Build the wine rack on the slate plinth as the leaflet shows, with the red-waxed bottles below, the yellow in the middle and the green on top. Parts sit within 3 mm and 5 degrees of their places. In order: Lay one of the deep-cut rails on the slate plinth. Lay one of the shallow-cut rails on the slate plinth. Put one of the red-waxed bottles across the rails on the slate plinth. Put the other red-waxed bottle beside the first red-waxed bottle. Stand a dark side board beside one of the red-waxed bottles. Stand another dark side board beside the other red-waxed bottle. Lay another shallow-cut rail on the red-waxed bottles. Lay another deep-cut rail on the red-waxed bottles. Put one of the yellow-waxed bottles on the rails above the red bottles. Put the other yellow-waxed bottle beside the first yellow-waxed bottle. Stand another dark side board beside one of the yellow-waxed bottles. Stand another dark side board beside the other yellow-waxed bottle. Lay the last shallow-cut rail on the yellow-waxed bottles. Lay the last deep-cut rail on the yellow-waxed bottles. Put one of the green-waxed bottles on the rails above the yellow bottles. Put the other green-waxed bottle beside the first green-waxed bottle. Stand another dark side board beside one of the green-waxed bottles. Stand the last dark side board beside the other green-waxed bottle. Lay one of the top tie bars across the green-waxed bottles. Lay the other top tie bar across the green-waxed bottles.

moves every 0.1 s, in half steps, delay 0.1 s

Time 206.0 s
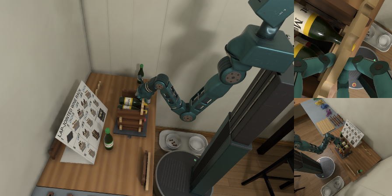C545 R517699444502594533600501493007t500479652i506503648m494504647e580692417

R501510498i487477484m509479489
R500508500i487477484m509479489
Ri487477484m509479488
Ri487477484m509479489
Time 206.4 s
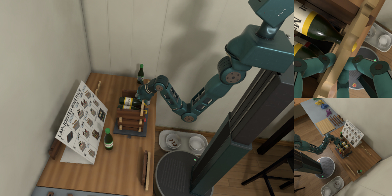C545 R517701444502594534600501493007t500479652i506503648m494504647e581692416

Ri487477484m509479489
Ri487477484m509479489
R500504500t500523488i492489493m506491495
R500506500t500500499i499500500m501500500
Rt500499500i501500500m499500500
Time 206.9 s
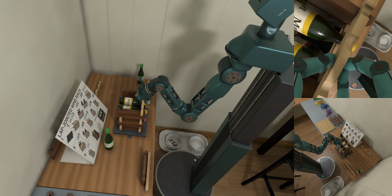C545 R517701444501594534600501493008t500479652i506504649m493504648e581692416

Rt500499500i502501500m498501500
Rt500499500i502501500m498501500
Rt500499500i502501500m498501500
R500494500t500492500i514508502m487507503
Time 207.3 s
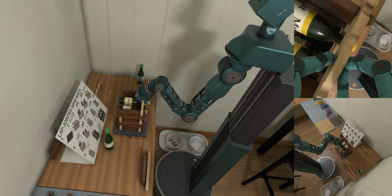C545 R517702444502594533600501493013t500476653i509505649m491505648e582692416

R500480500t500487499i521512502m479512503
R499460502t500490500i518510503m482510504
R496446504t500497500i510506502m490506502
R482442522501498498500t500503500
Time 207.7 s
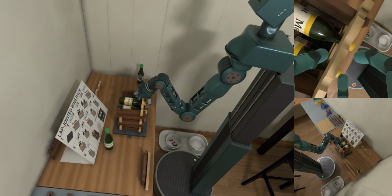C545 R517694445501594533600501493049t500465653i527516652m473516652e576690417

R461448550
R444460572504498497500
R433472585504498497500
R431484584503496499500
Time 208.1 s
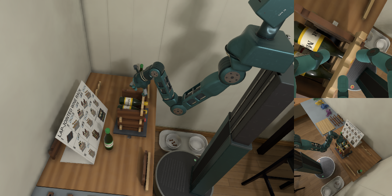C545 R505685460503594535600499495047t500468652i528516652m473516652e562683425

R438490579503496499500
R450494564503496499500
R461496550
R476498530
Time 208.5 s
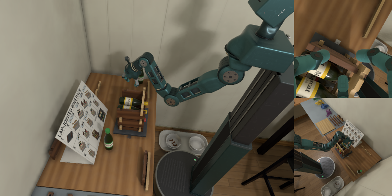C545 R496684472503593536600497497047t500468652i528516652m473516652e555676433

R488498514
hold
hold
hold
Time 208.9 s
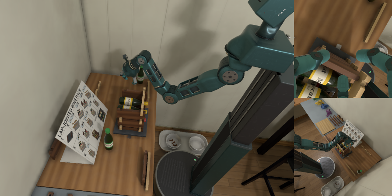C545 R494684474503593536600498497047t500468652i528516652m473516652e554675434

B503500500
B511500500
B524500500
B537500500
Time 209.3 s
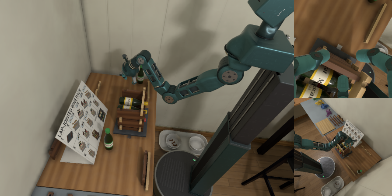C545 R491683475502593537600499497047t500468652i528516652m473516652e550675435

B548500500
B556500500
B562500500
B565500501
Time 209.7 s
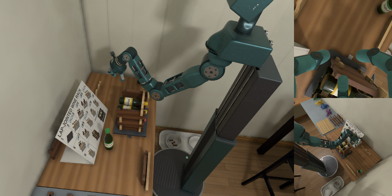C545 R468684481503593536600498497047t500468652i528516652m473516652e529675441

B566500501
B564500500
B561500500
B553500500
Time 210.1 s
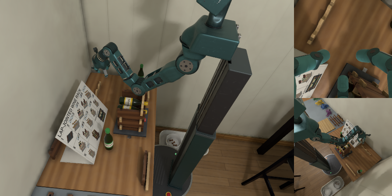C545 R442684488503593536600498497047t500468652i528516652m473516652e502675449

B544500500
B532500500
B520500500
hold
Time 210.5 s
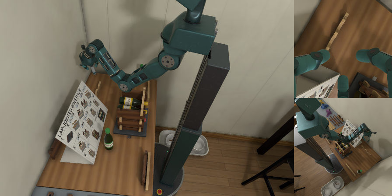C545 R427684493503593536600498497047t500468652i528516652m473516652e488675453

hold
hold
hold
hold
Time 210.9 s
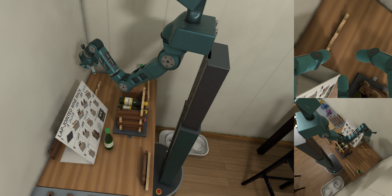C545 R428683492503593537600498497047t500468652i528516652m473516652e488675453

hold
hold
hold
hold
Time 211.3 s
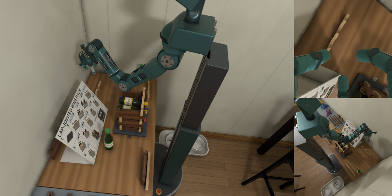C545 R428684492503593536600498497047t500468652i528516652m473516652e488675453

hold
R499504502
R498522508
R497542514
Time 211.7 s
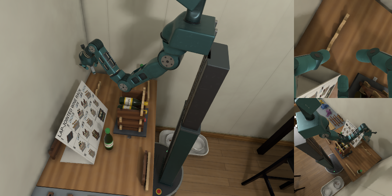C545 R428685493503593537600498497047t500468652i528516652m473516652e489676453

R498566521498502499500
R500586527
R499602533499502502500
R498610535499502502500
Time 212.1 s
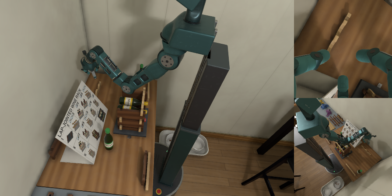C545 R427702499504593536600498496047t500468652i528516652m473516652e495680453

R498614535498502504500
R499612533498502504500
R499604529
R500594522501502503500
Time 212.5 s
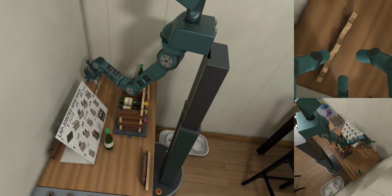C545 R427728506503594534600499494047t500468652i528516652m473516652e500683453

R500574513
R501554507
R500528504
hold
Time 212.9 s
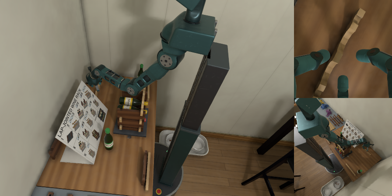C545 R427738508503594535600500493047t500468652i528516652m473516652e500683454

hold
hold
R500520500t500503500i498499500m501499500
R498540499497500501500t500505500i496498500m503498500
R499552497
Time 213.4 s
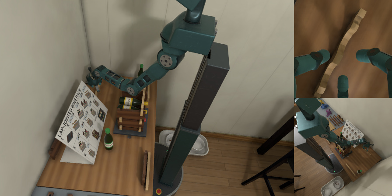C545 R427741508502594534600500494045t500469652i527516652m473516652e500683454

R500550500t500505500i496498500m503498500
R501542498t500505500i496498500m503498500
R500526500t500505500i496498500m503498500
R500512500t500505500i496498500m503498500
